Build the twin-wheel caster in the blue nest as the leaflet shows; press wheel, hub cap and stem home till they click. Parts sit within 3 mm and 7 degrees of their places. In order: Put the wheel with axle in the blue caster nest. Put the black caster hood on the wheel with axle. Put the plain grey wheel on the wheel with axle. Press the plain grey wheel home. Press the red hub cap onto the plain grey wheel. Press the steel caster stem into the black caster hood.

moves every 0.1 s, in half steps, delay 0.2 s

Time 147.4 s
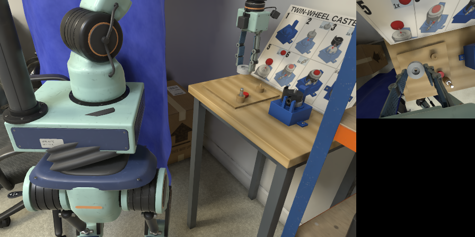C531 R564578486500600500548500412054e496468447

R541462407500500500500
R541470407
R543476407
R543482405
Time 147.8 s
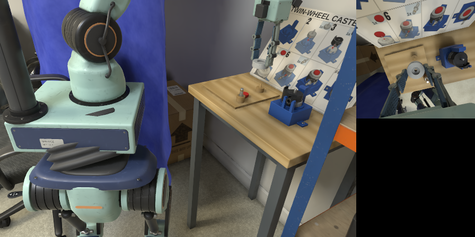C531 R572567466500600500548500412054e496463437

R542490403
R541500407
R539508416
R528518439
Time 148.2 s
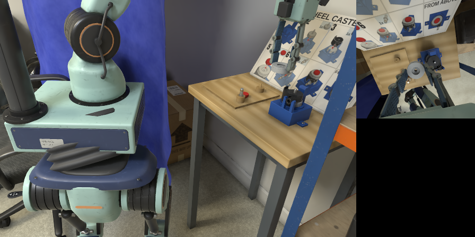C531 R581563445500600501548501412054e500463430

R515522466
R505520487
R501516496
R500508500
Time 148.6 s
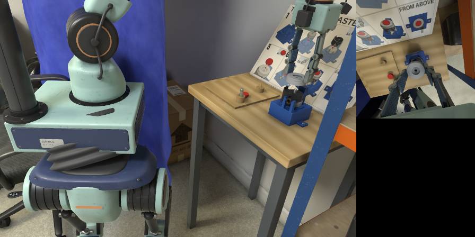C531 R587566432500600501548501412054e505466426

hold
hold
hold
hold
R502508502
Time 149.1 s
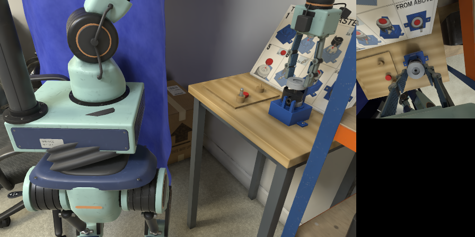C531 R587568431500600500548500412054e505466426

R502516502
R500518500
R500518500
R500516500
R500512500
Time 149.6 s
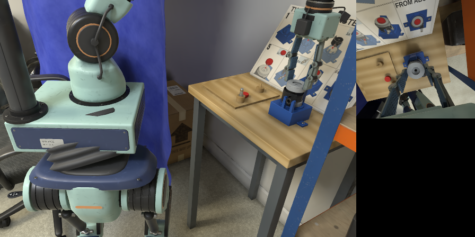C531 R587571431500600500548500412054e506467426

hold
hold
hold
R500502500500500500510
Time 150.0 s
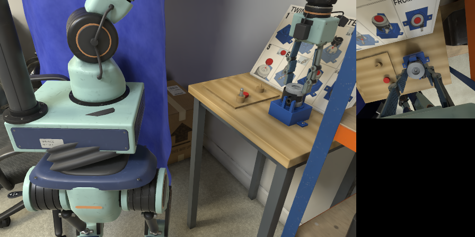C531 R588573431500600500548500412054e507468426

R500502500500500500509
hold
hold
hold
hold
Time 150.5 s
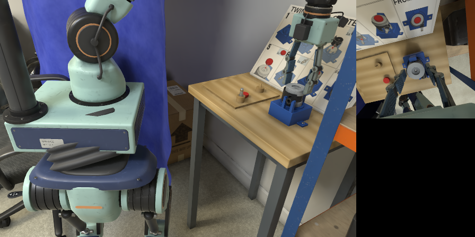C531 R588573431500600500548500412063e507468426

R500492500
R500486500
R500484500
R500488500
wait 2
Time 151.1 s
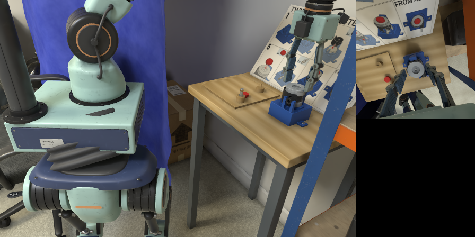C531 R587571431500600500548500412063e506467426

R500500500500500500467
hold
hold
hold
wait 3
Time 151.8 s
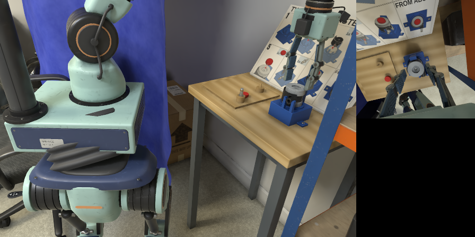C531 R587570431500600500548500412063e506467426

hold
hold
hold
hold
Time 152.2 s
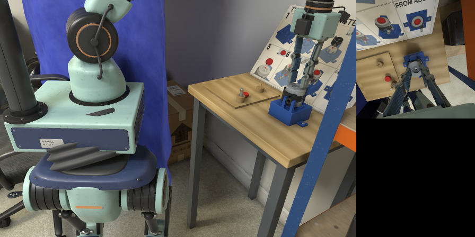C531 R587570431500600500548500412030e506467426

R500506500
R500512500
R500514500
R500514500
R500518500
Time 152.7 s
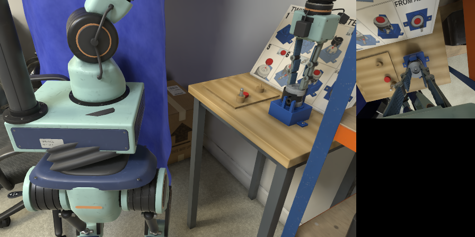C531 R588572431500600500548500412030e507467426

R500522500
R500526500
R500526500
R500526500
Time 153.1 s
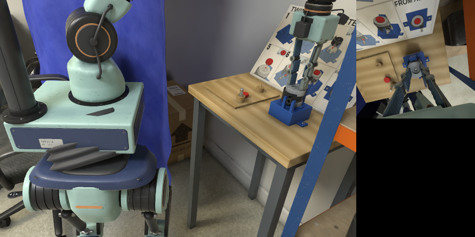C531 R587572431500600500548500412030e507467426

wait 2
R500504500500500500514
R495484503
R474474522500500500500
R452476545
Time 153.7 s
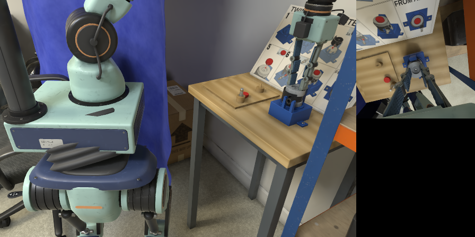C531 R588572431500600500548500412030e507467426

R436496565
R427514571
R422528574
R427538571
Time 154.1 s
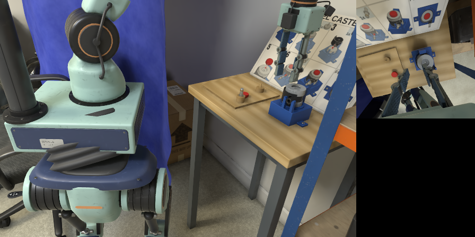C531 R579568440500600500548500412044e499462428

R436554563
R445562551
R464558532
R485546516
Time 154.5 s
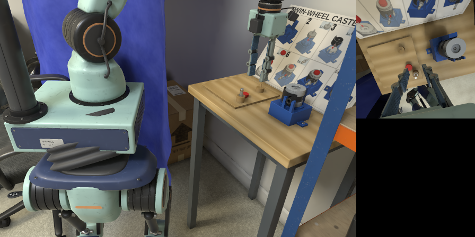C531 R563577455501600500548499412044e492460434

R497532503
R500518500
R500508500
hold
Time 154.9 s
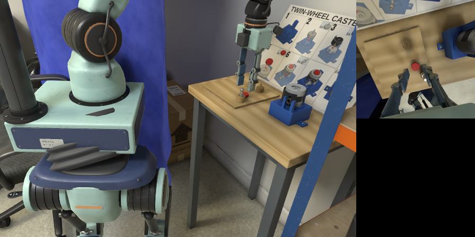C531 R558587460500600500548500412044e494462437

hold
hold
R502512500
R502526502
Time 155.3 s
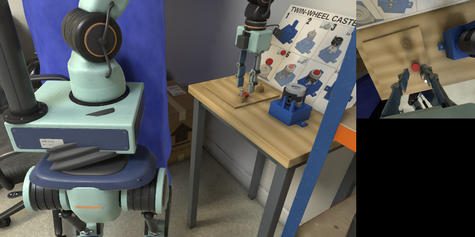C531 R558588460500600500548500412044e494462438

R502526502
R500514502
R498506500
hold
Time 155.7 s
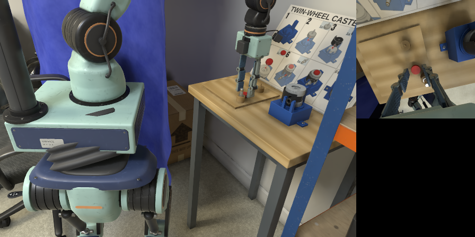C531 R559593460500600500548500412044e496464439

hold
R500500500500500500473
hold
hold
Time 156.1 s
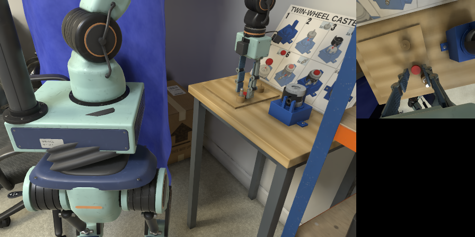C531 R559593460500600500548500412044e496464439

hold
hold
hold
hold
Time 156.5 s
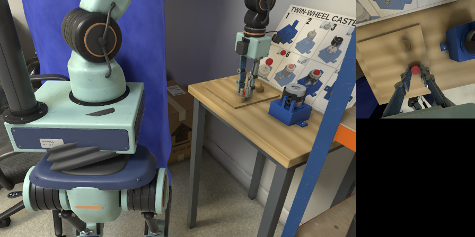C531 R559593460500600500548500412030e496464439

hold
R503474497
R507446494
R520424479
R536418466
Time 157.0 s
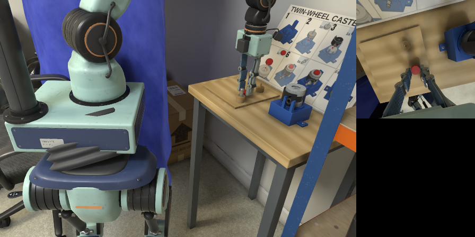C531 R559589460500600500548500412029e496464438

R549426453
R559438442
R568448434
R569460432
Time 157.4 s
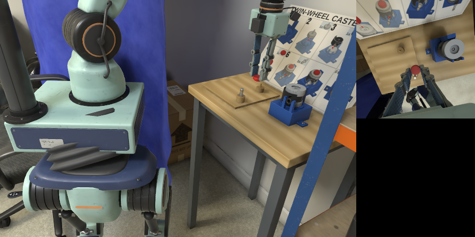C531 R567573452500600500548500412029e493460433

R571474431
R564488437
R545504453
R529514471
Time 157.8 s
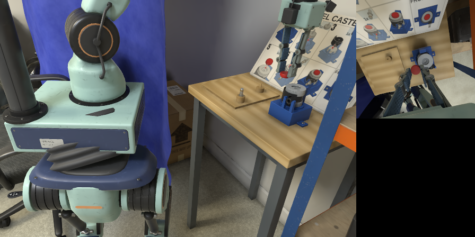C531 R582565437499600500548501412029e500463428

R514516487
R503514497
R500508500
hold
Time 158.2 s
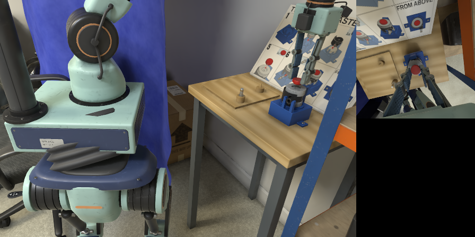C531 R587567431500600500548500412029e505466426

hold
R500508500
R498514500
R498520500
R500518500
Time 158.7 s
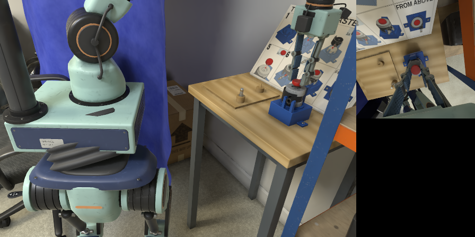C531 R587569431500600500548500412029e506467426

R500516500
R500516500
R500518500
R500516500
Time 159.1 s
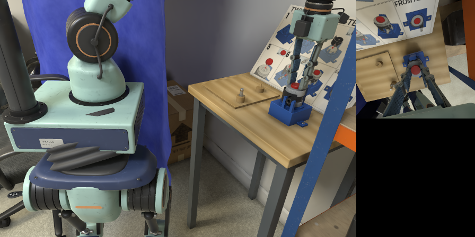C531 R587571431500600500548500412029e506467427

R500514500
R500510500
R500506500
R500504500
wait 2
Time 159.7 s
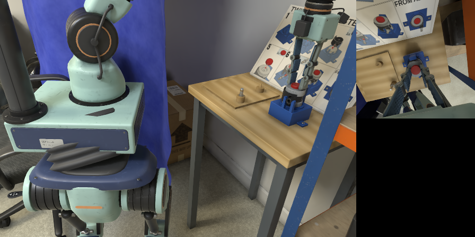C531 R587571431500600500548500412029e506467427

R500504500500500500510
R500504500500500500509
hold
hold
hold
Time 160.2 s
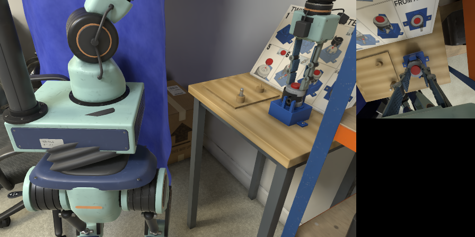C531 R587571431500600500548500412039e506467427

hold
R495484503498500502500
R485468507497500505500
R462472523494500511500
R437484538488500521496
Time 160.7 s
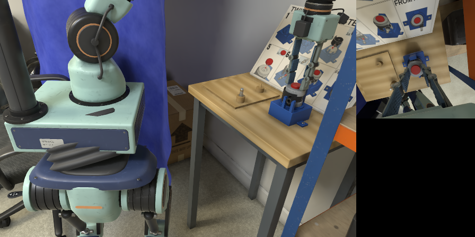C531 R587570431499600500548500412039e506467427

R426498545484500528500
R426506545482500530500e511518532
R427512542482500532500
R429518542484500532500
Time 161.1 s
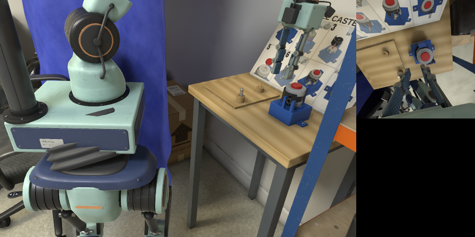C531 R575566439486599492548500412035e503466432

R433530541486500530500
R440538535485500526500
R460538523490500519500
R480536512496500511500
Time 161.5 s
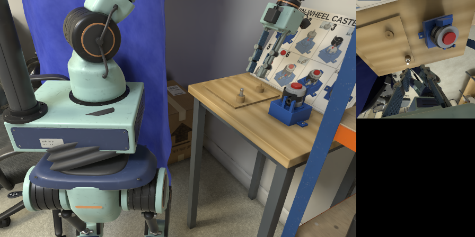C531 R560570448464591481548500412035e507472439

R493526504
R498516500
hold
R502502500
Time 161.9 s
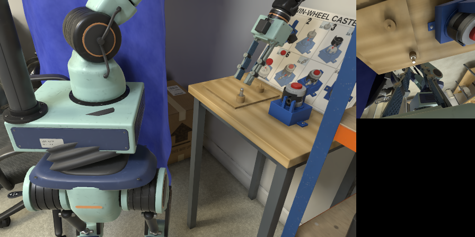C531 R554578451456586476548500412035e510478444

hold
hold
hold
R500518502
R500536502
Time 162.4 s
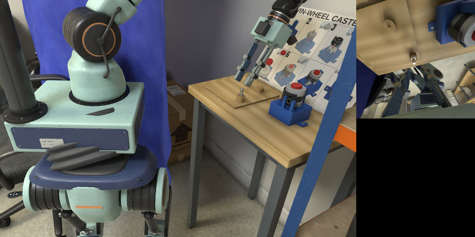C531 R554578451456587477548501412035e510478444

R500538502
R502532500
R500522500
R500514500
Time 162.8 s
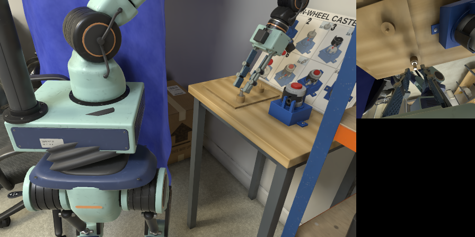C531 R554585452456587477548501412035e512481445

hold
hold
R500500500500500500466
hold
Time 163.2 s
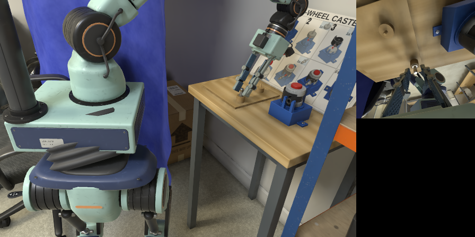C531 R555588452456587477548501412035e513482445

hold
hold
hold
hold
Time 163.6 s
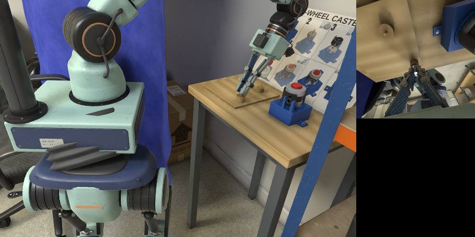C531 R555588452456587477548501412011e513482445

hold
hold
R500474500
R500452498500500498500
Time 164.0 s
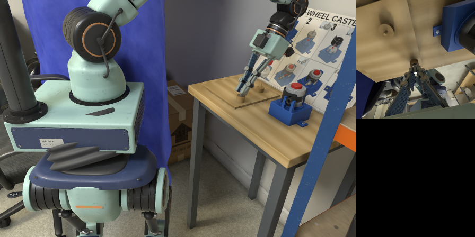C531 R555588452456587477548501412010e513482445

R501456487507504492500
R503474477516508488500
R503488469523512485500
R503496465526514480500
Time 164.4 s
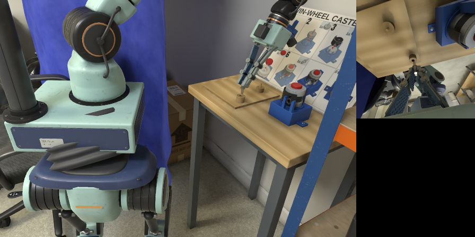C531 R555580450459589480546502411010e510477443

R505500464526514478500
R505500466526512478500
R504500472526512478500
R504500472528514478500
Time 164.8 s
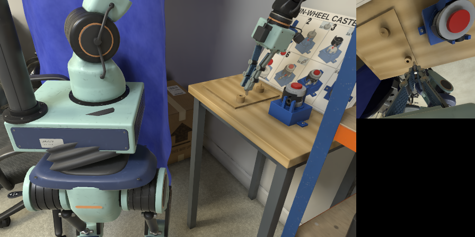C531 R555579442472596502538513408010e503466431

R504502472528514478500
R507504474526512480500
R505502474526512480500
R505502474528514480500
